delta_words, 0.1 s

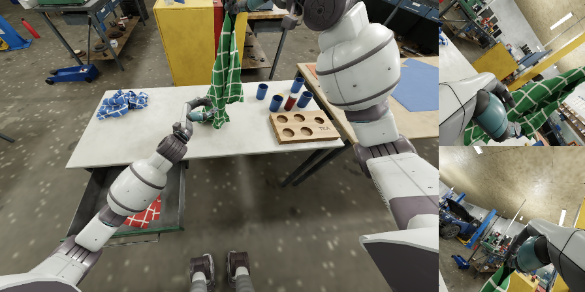R 41 132 574, -56 62 55, -44 -79 43, 0, tips 20 55 153, 33 64 154, 5 64 156. L -36 432 491, 86 5 51, 51 0 -86, 35, tips 21 -30 153, 30 -86 155, 6 -86 154. Base. Camera 1444, 0 84 55, 100 0 0

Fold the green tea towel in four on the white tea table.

R right 0 open 1t504530486i496483492m501487493 L right 13 up 2 away 3 open 1t500500500i500500500m500500500 B500500500
